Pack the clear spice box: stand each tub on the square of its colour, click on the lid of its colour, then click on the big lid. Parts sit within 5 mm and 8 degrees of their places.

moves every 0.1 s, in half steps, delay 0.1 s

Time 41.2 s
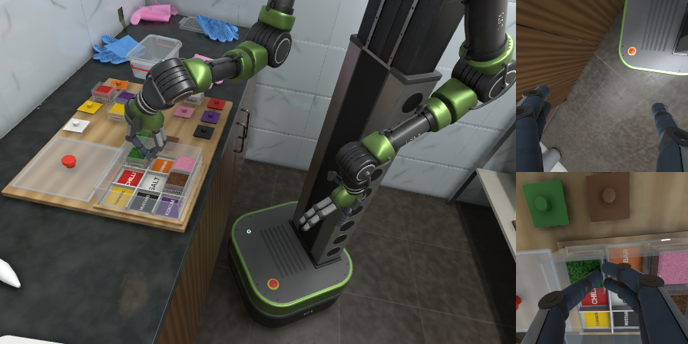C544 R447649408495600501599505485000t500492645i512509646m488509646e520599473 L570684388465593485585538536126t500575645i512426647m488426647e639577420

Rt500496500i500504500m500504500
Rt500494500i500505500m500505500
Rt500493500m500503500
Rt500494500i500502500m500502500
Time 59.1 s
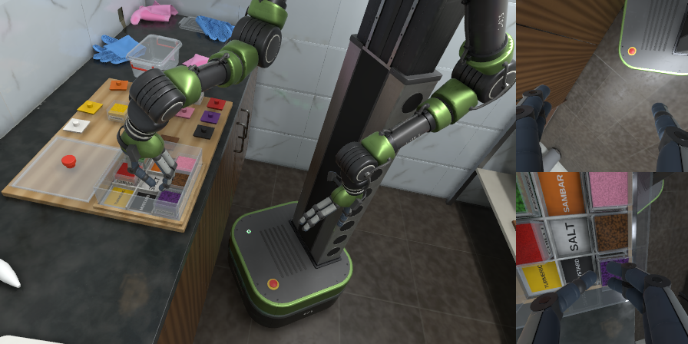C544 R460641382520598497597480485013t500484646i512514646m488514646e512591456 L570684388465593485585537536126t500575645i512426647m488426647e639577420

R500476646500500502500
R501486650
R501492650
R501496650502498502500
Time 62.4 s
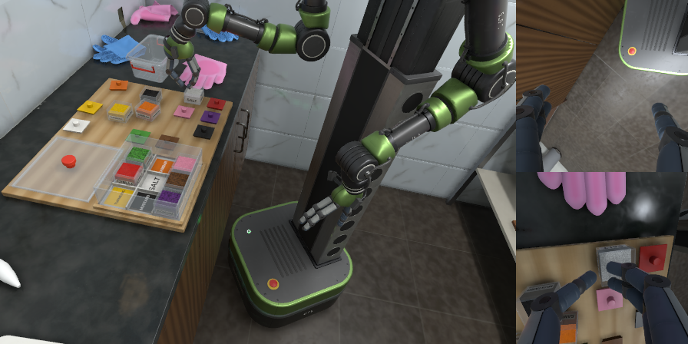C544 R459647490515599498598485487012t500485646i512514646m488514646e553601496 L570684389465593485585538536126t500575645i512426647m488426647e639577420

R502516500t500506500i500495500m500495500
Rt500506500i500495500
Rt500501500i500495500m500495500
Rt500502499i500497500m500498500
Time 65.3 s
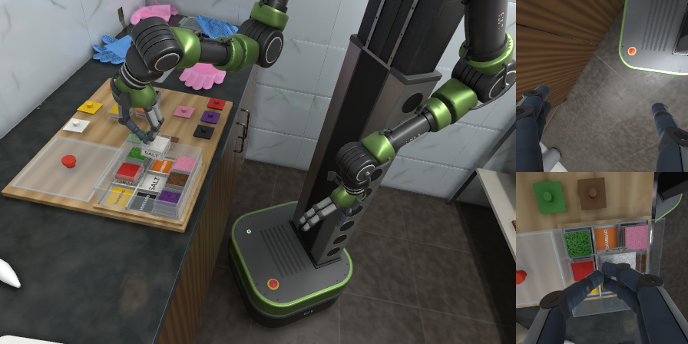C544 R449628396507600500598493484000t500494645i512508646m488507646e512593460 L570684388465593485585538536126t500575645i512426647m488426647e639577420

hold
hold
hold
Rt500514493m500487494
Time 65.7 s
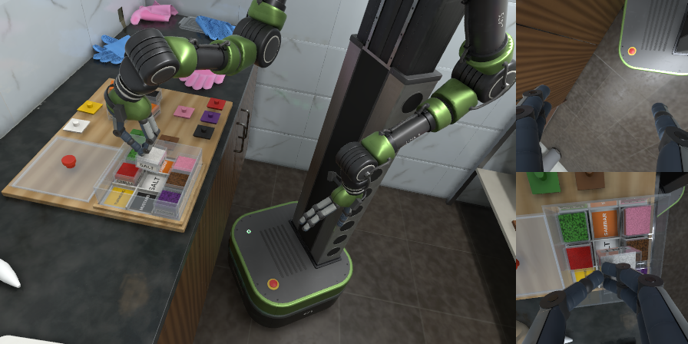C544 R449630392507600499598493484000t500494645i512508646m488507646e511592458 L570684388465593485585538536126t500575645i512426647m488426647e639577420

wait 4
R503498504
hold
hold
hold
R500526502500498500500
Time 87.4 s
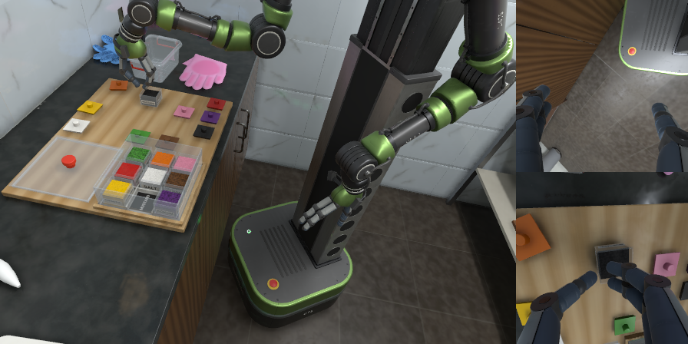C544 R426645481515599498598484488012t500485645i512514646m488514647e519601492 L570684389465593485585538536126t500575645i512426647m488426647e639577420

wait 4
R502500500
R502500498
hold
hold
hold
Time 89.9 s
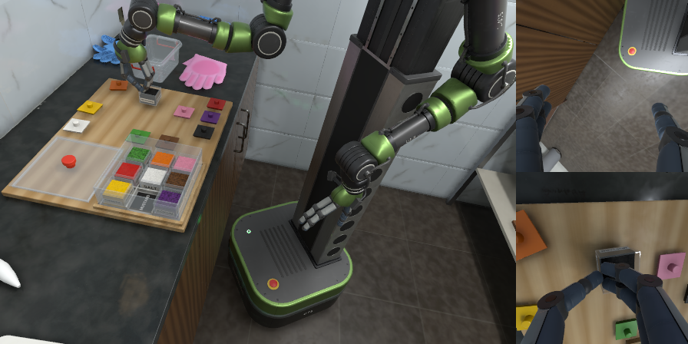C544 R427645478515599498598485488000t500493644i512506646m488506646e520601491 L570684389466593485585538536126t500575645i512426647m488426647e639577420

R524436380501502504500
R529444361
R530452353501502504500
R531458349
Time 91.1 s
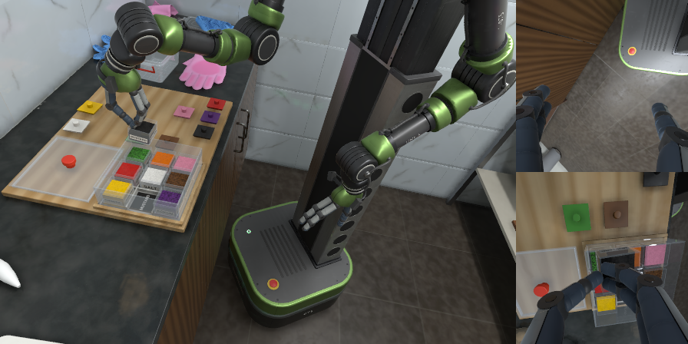C544 R441628406509600499599491485000t500493644i512506646m488506646e509594465 L570684388466593485585538536126t500575645i512426647m488426647e639577420

R532496353
R530500365
R526506390498500502500
R518512418
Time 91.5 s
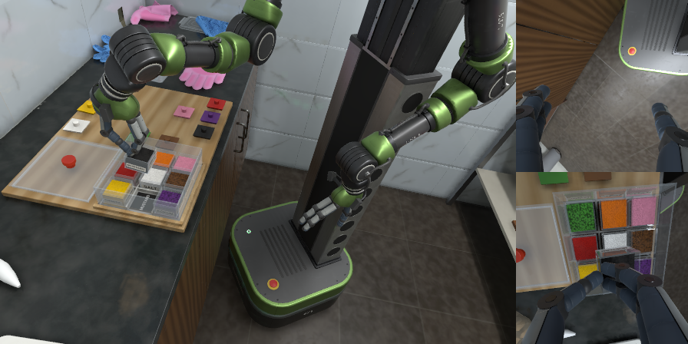C544 R445628383508600500599492485000t500493644i512507646m488506646e507587451 L570684388466593485585538536126t500575645i512426647m488426647e639577420

R512514449498500502500
R506508475
hold
hold
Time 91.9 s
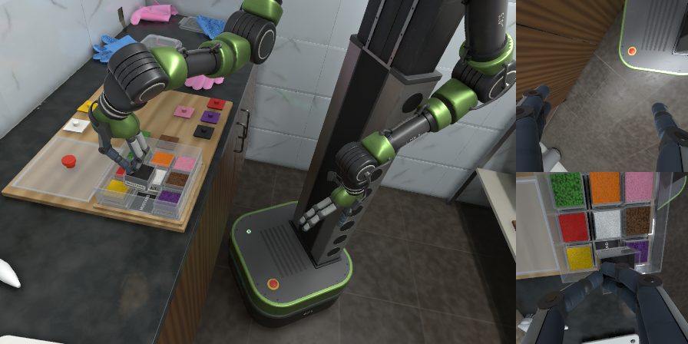C544 R447630376507600500599493485000t500493644i512507646m488506646e506584446 L570684388465593485585538536126t500575645i512426647m488426647e639577420

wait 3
R501498504
R501498506
hold
hold
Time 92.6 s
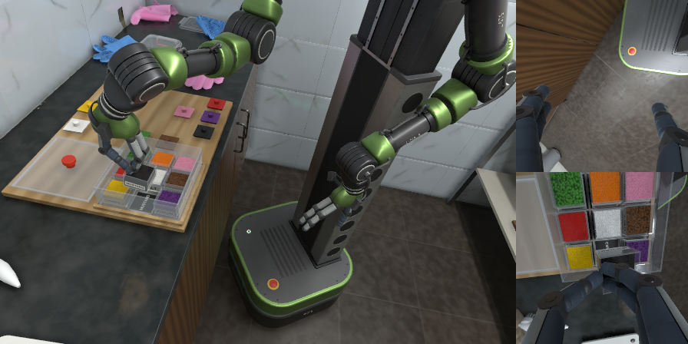C544 R446630377507600499599493485000t500493644i512507646m488506646e506584447 L570684388465593485585538536126t500575645i512426647m488426647e639577420

hold
hold
R502526502
R502554502
R503576504
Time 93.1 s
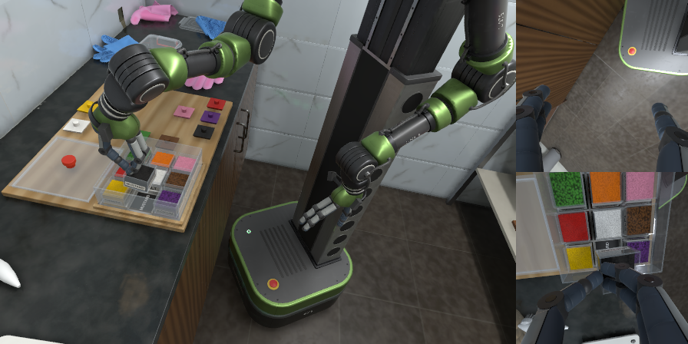C544 R447633377507600499599493485000t500493644i512507646m488506646e506584447 L570684388465593485585538536126t500575645i512426647m488426647e639577420

R502578502
R502568502
R500552502
R500534502
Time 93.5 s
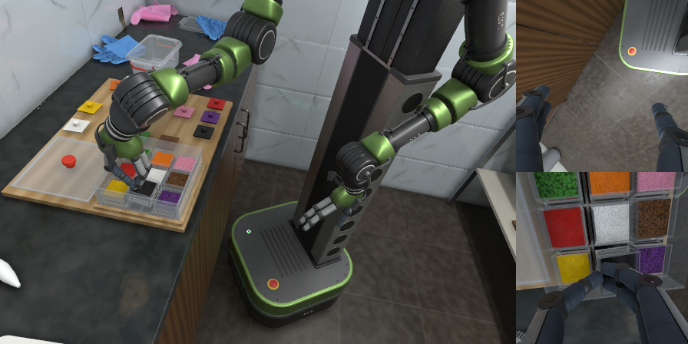C544 R447644377507600500599493485000t500493644i512507646m488506646e507585447 L570684388465593485585538536126t500575645i512426647m488426647e639577420

R501520504t500509496i500491496m500491497
R505508503t500503499i500497499m500497499
R507498503t500499500i500501500m500501500
R508492501t500498500i500502500m500502500
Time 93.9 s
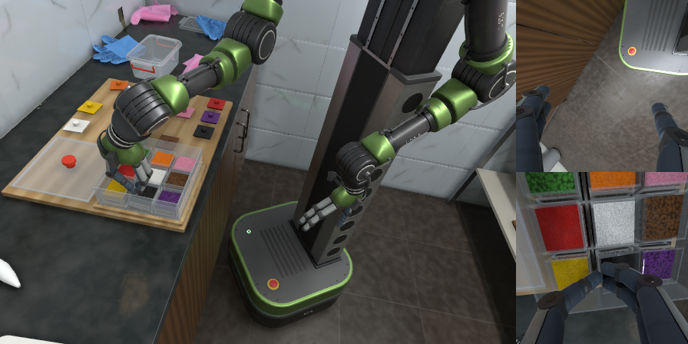C544 R447648377507600499599493485000t500492645i512507646m488507647e507584447 L570684388465593485585538536126t500575645i512426647m488426647e639577420

R508490501t500497500i500503500m500503500
R506492501t500496500i500504500m500504500
Rt500495500i500505500m500505500
Rt500496500
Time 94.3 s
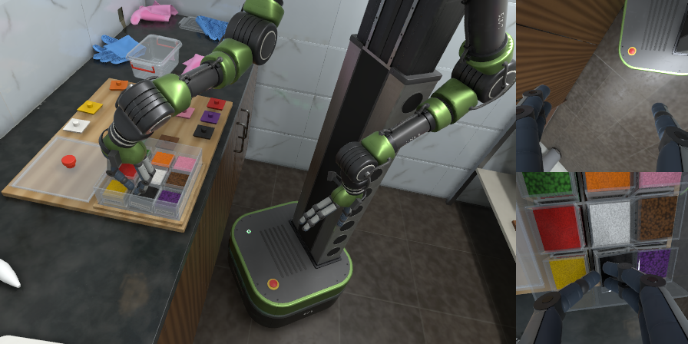C544 R448646377507600499599493485005t500488645i512510646m488510647e507585448 L570684388465593485585538536126t500575645i512426647m488426647e639577420

Ri500503500m500503500
Rt500499501
hold
R500490502
R500476502
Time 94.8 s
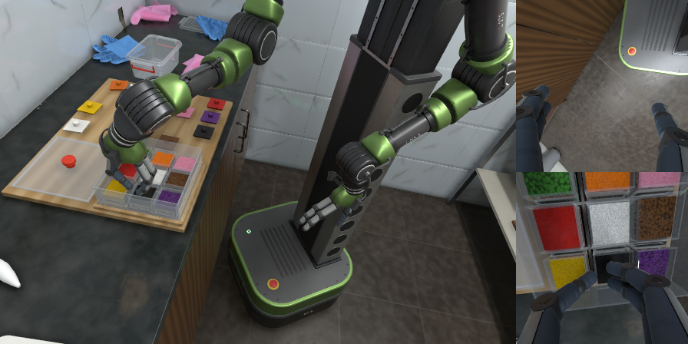C544 R448646377507600499599493485012t500485646i512514646m488514647e507585448 L570684388465593485585538536126t500575645i512426647m488426647e639577420

R507458515
R517444538500500502500
R530444568t500498500i500502500m500502500
R545456600501500504500
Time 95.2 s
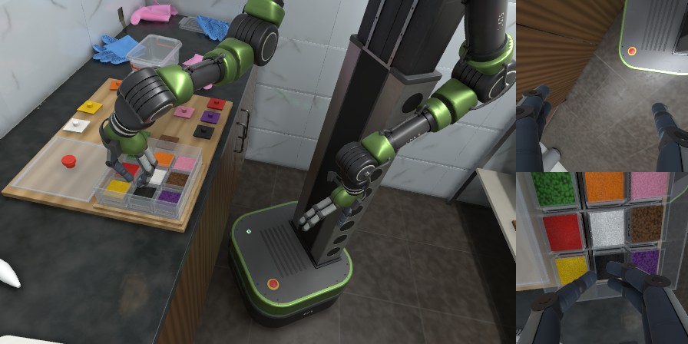C544 R450639381506600499599494485013t500485646i512514646m488514647e510588452 L570684388466593485585537536126t500575645i512426647m488426647e639577420

R555474622t500498500i500502500m500502500
R562490636
R562502638500500502500
R562510638
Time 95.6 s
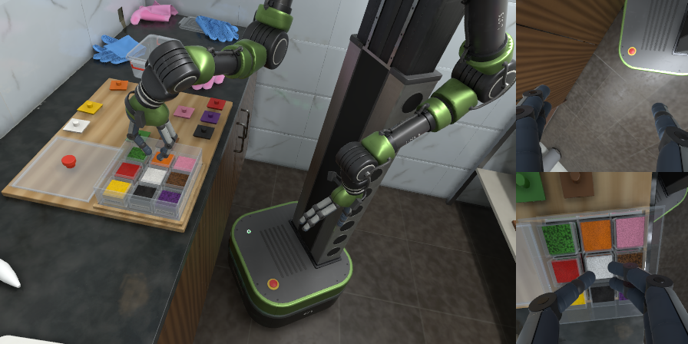C544 R457636398504600499599496485016t500483646i512516646m488516647e517596464 L570684388465593485585538536126t500575645i512426647m488426647e639577420

R562518638503500504500
R562524636
R561530634503502504500
R559536632
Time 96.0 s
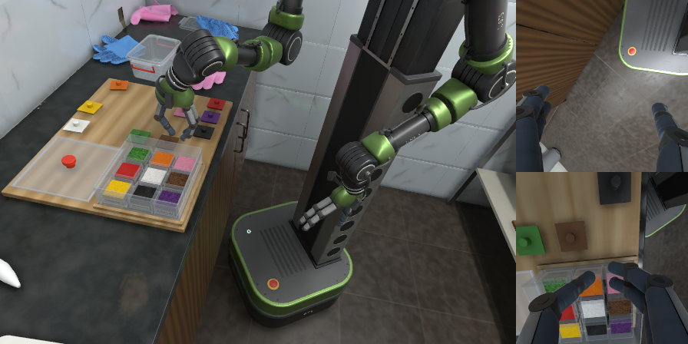C544 R468639423502600499599498484016t500483646i512516646m488516647e533603489 L570684388465593485585538536126t500575645i512426647m488426647e639577420

R556542624501500504500
R550544613
R542542590
R529540564
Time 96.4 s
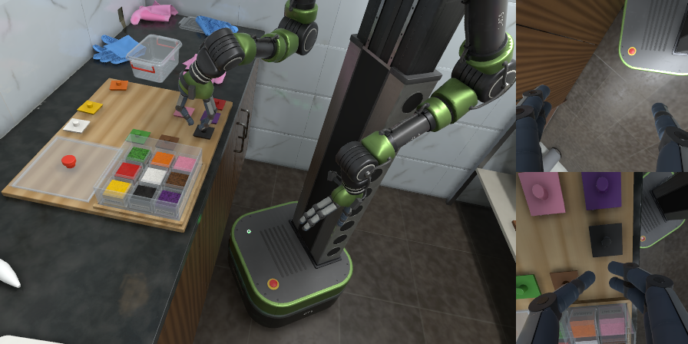C544 R477646442500600500599499484016t500483646i512516646m488516647e546601507 L570684389465593485585538536126t500575645i512426647m488426647e639577420

R519530539
R509520519
hold
hold
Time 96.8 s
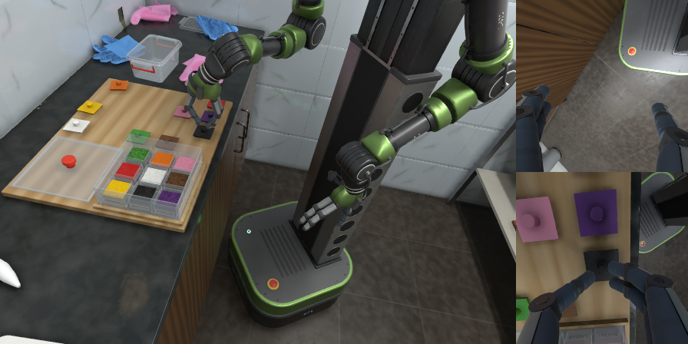C544 R479650447500600500599500484016t500483646i512516646m488516647e550600511 L570684389465593485585538536126t500575645i512426647m488426647e639577420

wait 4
R498500498
R497500496
hold
hold
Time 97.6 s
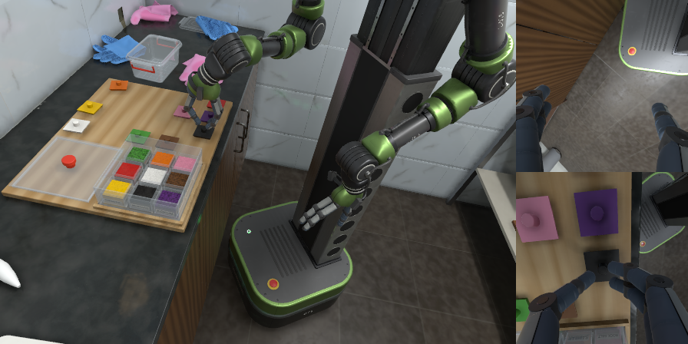C544 R479650447500600500599499484016t500483646i512516646m488516647e550600511 L570684389465593485585538536126t500575645i512426647m488426647e639577420

R500500500
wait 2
R500518500500500502500
R500532500t500505500i500496500m500496500
R500538500t500506500m500495500
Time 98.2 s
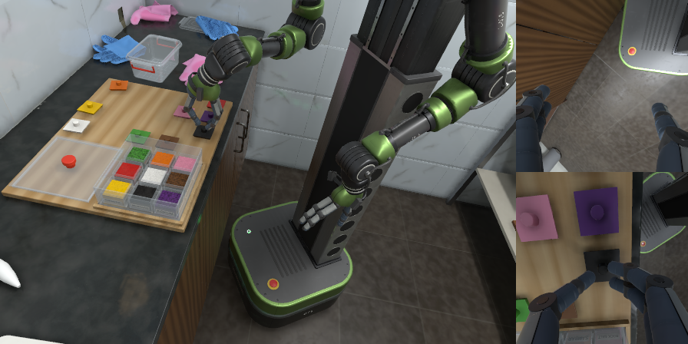C544 R479651447500600500599500484016t500483646i512516646m488516647e550600511 L570684389465593485585538536126t500575645i512426647m488426647e639577420

R500528502i500495500m500495500
Rt500506500i500495500m500495500
Rt500500499i500500501m500497500
Rt500505498i500497499m500496499
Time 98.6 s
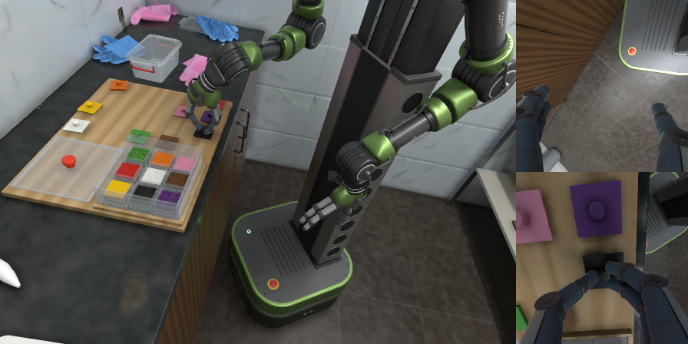C544 R479655447499600500599501484007t500488646i512512647m488512647e550600511 L570684389465593485585538536126t500575645i512426647m488426647e639577420

R500508500t500509496i500493497m500493497
Rt500514494i500491496m500491496
hold
R500502502i500491496m500491496
R500494502
R499476496m500492497
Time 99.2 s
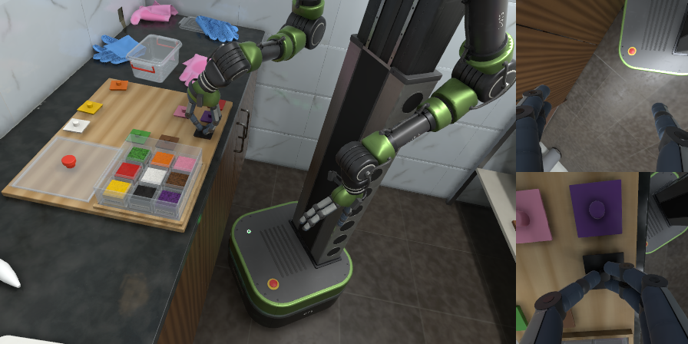C544 R479655447499600500599501484004t500490645i512511646m488510646e550600511 L570684389465593485585538536126t500575645i512426647m488426647e639577420

R496452489
R488430466
R475416437
R464416405
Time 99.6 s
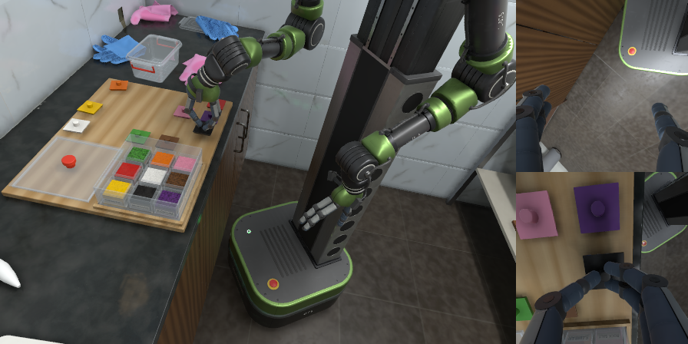C544 R478648444499600500599500484004t500490645i512511646m488510646e547601508 L570684389465593485585538536126t500575645i512426647m488426647e639577420

R451426380
R447444365
R443458357
R445468355
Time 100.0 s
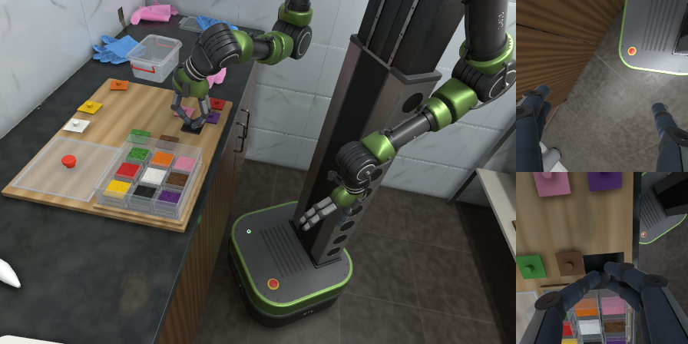C544 R470636425500600500599500484004t500490645i512511646m488510646e533603488 L570684388465593485585538536126t500575645i512426647m488426647e639577420

R445476353
R445484353
R443490354
R446496361
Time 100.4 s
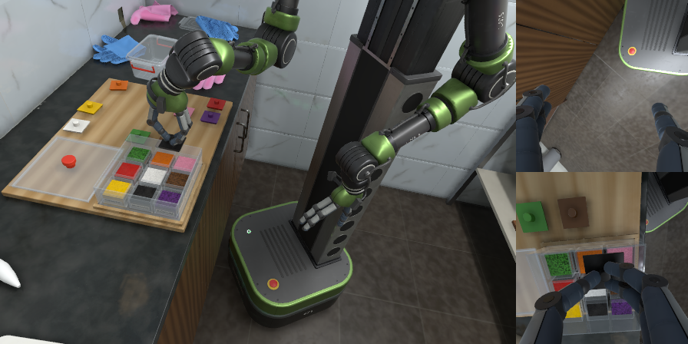C544 R461633401500600501599500484004t500490645i512511646m488510646e520597467 L570684388465593485585538536126t500575645i512426647m488426647e639577420

R450502373
R460510397
R471516424
R482516454
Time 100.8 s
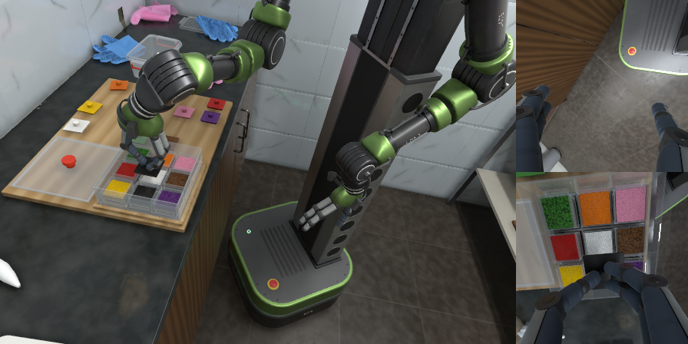C544 R454633382500600501599500484004t500490645i512511646m488510646e513590453 L570684388465593485585538536126t500575645i512426647m488426647e639577420

R492510479
hold
hold
R500500502
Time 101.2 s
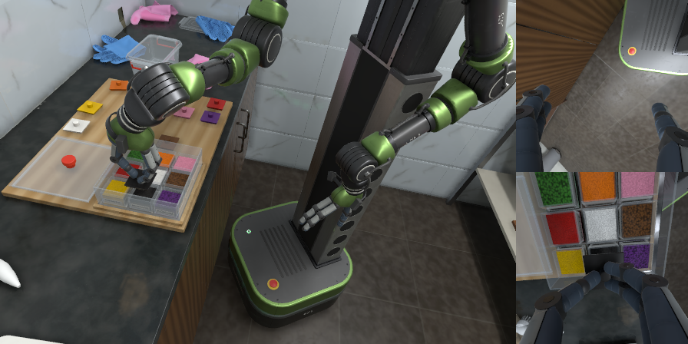C544 R451636376500600500599500484004t500490645i512511646m488510646e511587448 L570684388465593485585538536126t500575645i512426647m488426647e639577420

hold
hold
R499516504491500493500
R497532507484500487500
R497542507482500487500
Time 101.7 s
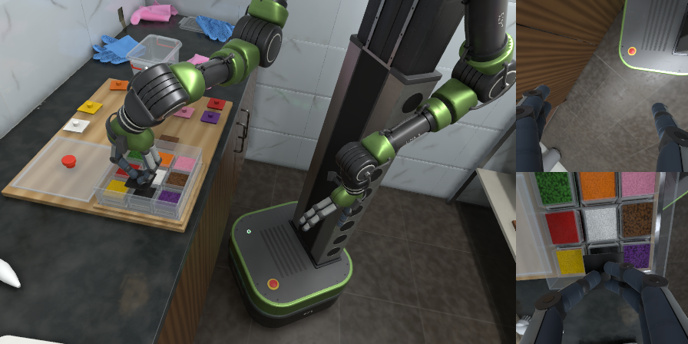C544 R451637376501600498599498484004t500490645i512511646m488510646e510587450 L570684388465593485585538536126t500575645i512426647m488426647e639577420

R499538504486500490500
R501530504491500495500
R500520502
R499512504
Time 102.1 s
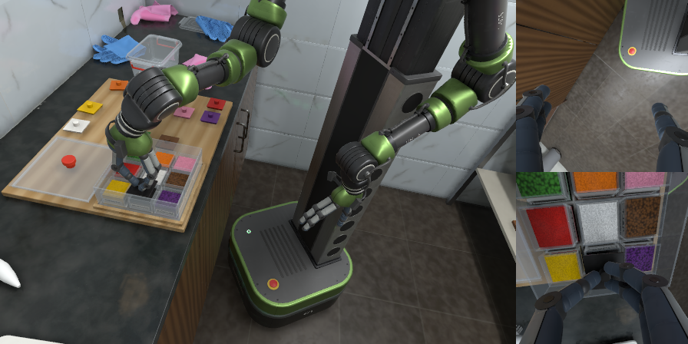C544 R451643376507599491599492485004t500490645i512511646m488510646e510588452 L570684388465593485585538536126t500575645i512426647m488426647e639577420

R497506507500500500500
R499506504507500505500
R502508502514500510500
R505512495516500513500
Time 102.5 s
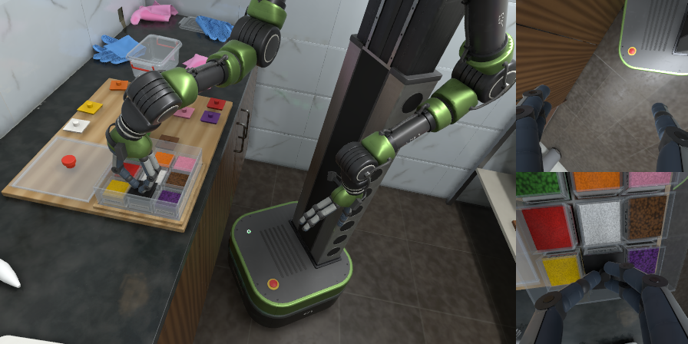C544 R450645377506599492599493485004t500490645i512511646m488510646e510588451 L570684388465593485585538536126t500575645i512426647m488426647e639577420

R507516495514500512500
R508522497509500507500
R506530499
R504538499
